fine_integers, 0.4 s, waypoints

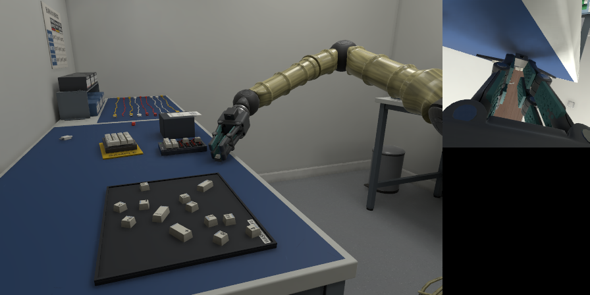R 681 -258 895, 36 84 -41, -92 39 0, 16. Camera 652 521 1129, 3 -96 -28, -100 -3 -1
68103,-25813,89469,-11422,17277,7394,1643

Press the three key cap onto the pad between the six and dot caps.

68088,-25775,89135,-11497,17389,7329,3160
